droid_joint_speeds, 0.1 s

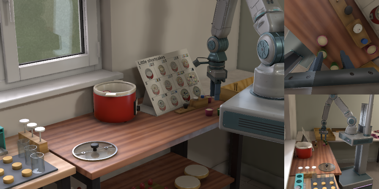R joints 38 36 7 133 -15 12 -60, 364 -185 760, 1 1 -100, 67 -74 -1, 47. Torso joints 483. Base. Camera -368 1485 1343, 53 -79 -31, -83 -55 -1

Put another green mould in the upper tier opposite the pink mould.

[0.48, 0.12, -0.07, 0.09, -0.39, -0.27, -0.48, 0.57, 0.000, 0.000, 0.000, 0.00]
